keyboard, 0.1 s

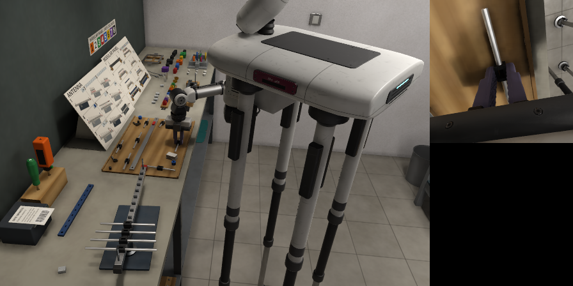R -129 893 1429, -1 100 0, 99 1 -13, 15. Base. Camera 917, 2 53 85, 100 -4 0

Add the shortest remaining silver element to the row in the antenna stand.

> r5 x15
